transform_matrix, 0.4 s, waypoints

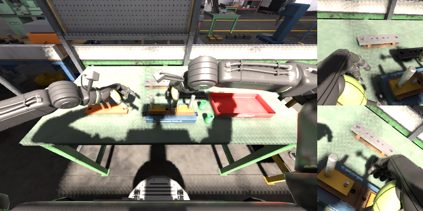R 429 -55 107, -2 13 -99, 100 8 -1, 70, tips 15 5 124, 21 89 126, 4 89 126, -12 89 122, -28 91 108. L 431 120 103, 1 -70 -71, -100 -1 0, 46, tips 15 -5 125, 15 -88 126, 6 -44 74, -10 -40 66, -21 -39 60. Base. Head 0 48. Camera 101 1 437, 67 0 -74, 0 -100 0
right matrix: -0.076 0.997 -0.016 0.429 0.988 0.077 0.130 -0.055 0.131 -0.006 -0.991 0.107; gripper: 0.070; thumb: 0.015 0.005 0.124; index: 0.021 0.089 0.126; middle: 0.004 0.089 0.126; ring: -0.012 0.089 0.122; little: -0.028 0.091 0.108
left matrix: 0.008 -1.000 0.006 0.431 -0.713 -0.010 -0.701 0.120 0.701 0.001 -0.713 0.103; gripper: 0.046; thumb: 0.015 -0.005 0.125; index: 0.015 -0.088 0.126; middle: 0.006 -0.044 0.074; ring: -0.010 -0.040 0.066; little: -0.021 -0.039 0.060
base: 0.000 0.000 0.000
head: 0.002 0.836

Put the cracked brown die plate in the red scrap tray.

right matrix: -0.075 0.997 -0.009 0.430 0.989 0.076 0.130 -0.057 0.130 0.001 -0.992 0.054; thumb: 0.015 0.004 0.124; middle: 0.004 0.090 0.126
left matrix: 0.008 -1.000 0.006 0.431 -0.713 -0.010 -0.701 0.072 0.701 0.001 -0.713 0.080; thumb: 0.015 -0.005 0.124; ring: -0.010 -0.041 0.066
head: 0.001 0.834
